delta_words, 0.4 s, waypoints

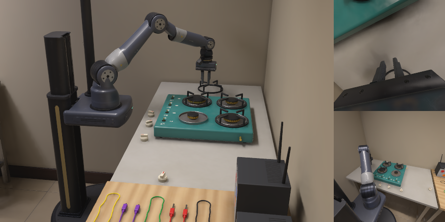R 219 710 2139, 0 100 0, -96 0 26, 23. Base. Camera 1650, 0 38 92, 100 0 0

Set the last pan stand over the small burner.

R right 13 down 35 away 114 cw 23 B500500500
